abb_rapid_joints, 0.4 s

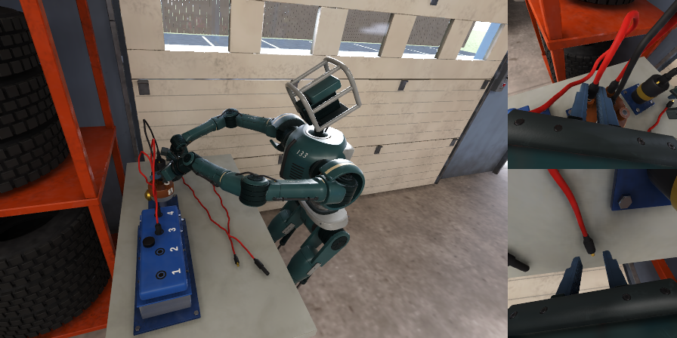R joints 86 51 -102 71 -119 82 -73, 556 -489 44, 9 -52 -85, 99 16 0, 34. L joints 96 0 -101 65 -124 37 54, 652 -149 195, 70 -48 -53, -57 -82 -1, 14. Torso joints 361. Base. Camera 603 813 839, -31 -78 -54, -95 31 8
T_ROB_R: MoveAbsJ [86.3,51.2,-102.4,71.0,-118.8,82.4,-73.2], vmax, fine, tool0;
T_ROB_R: g_MoveTo 34.3;
T_ROB_L: MoveAbsJ [95.6,-0.1,-101.1,65.1,-124.3,36.9,53.8], vmax, fine, tool0;
T_ROB_L: g_MoveTo 14.4;
Set_torso [361.3];
Set_base [0.0,0.0,0.0];

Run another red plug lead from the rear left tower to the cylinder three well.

T_ROB_R: MoveAbsJ [86.3,51.2,-102.4,70.8,-118.7,82.3,-73.3], vmax, fine, tool0;
T_ROB_L: MoveAbsJ [93.1,-1.0,-101.6,63.3,-126.9,35.3,54.8], vmax, fine, tool0;
T_ROB_L: g_MoveTo 0.0;
